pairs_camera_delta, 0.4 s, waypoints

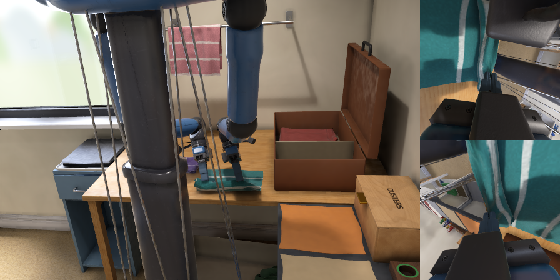R 117 151 1432, 22 94 -26, 18 22 96, 2. L -21 153 1456, 16 96 -25, -18 -22 -96, 4. Base. Camera 1516, -8 -92 -38

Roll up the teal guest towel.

R: position x=+0 y=-3 z=+5 rotation rx=-3.3 ry=-0.1 rz=+0.8 grip=+3 | L: position x=+1 y=-4 z=+6 rotation rx=-3.3 ry=-0.1 rz=+0.8 grip=+2 | base forward=+0 left=+0 turn_left=+0.0
